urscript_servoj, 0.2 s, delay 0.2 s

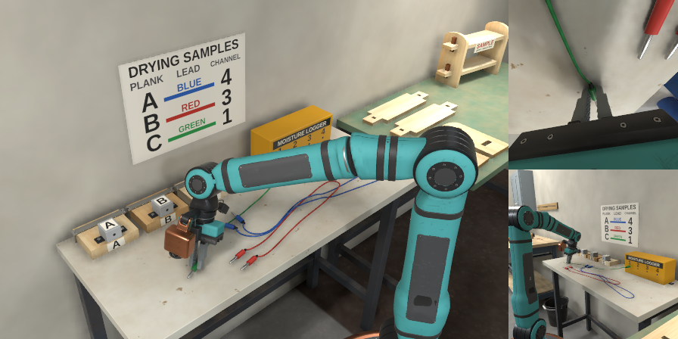R joints -46 -2 113 20 68 -91, 401 451 18, -20 25 -95, -78 -63 0, 12. Camera -491 761 919, 74 -39 -55, -47 -88 1
servoj([-0.7976, -0.0409, 1.9789, 0.3546, 1.1838, -1.5881])
rq_move(226)

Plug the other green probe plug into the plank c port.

servoj([-0.7772, -0.0902, 1.9368, 0.3337, 1.2031, -1.3443])
rq_move(255)
